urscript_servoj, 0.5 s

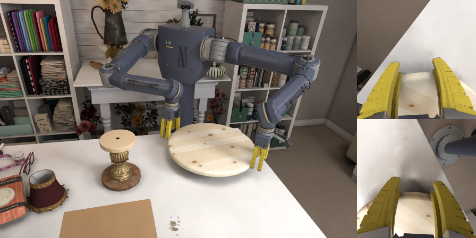R joints 77 -4 -92 95 -139 111 -27, 443 167 49, 0 -2 -100, -100 -1 0, 75. L joints 104 84 -121 102 -118 86 -96, 440 606 52, 0 2 -100, 100 0 0, 75. Camera 1356 701 710, -77 -42 -48, -49 87 4
servoj([1.3410, -0.0725, -1.6027, 1.6592, -2.4263, 1.9401, -0.4777]) # right
rq_move(82) # right
servoj([1.8097, 1.4579, -2.1179, 1.7839, -2.0680, 1.5084, -1.6838]) # left
rq_move(82) # left

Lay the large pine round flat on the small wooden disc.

servoj([1.4642, -0.0382, -1.5129, 1.6512, -2.3425, 2.0131, -0.5584]) # right
rq_move(86) # right
servoj([1.9184, 1.3904, -2.0428, 1.8042, -2.0712, 1.7214, -1.6992]) # left
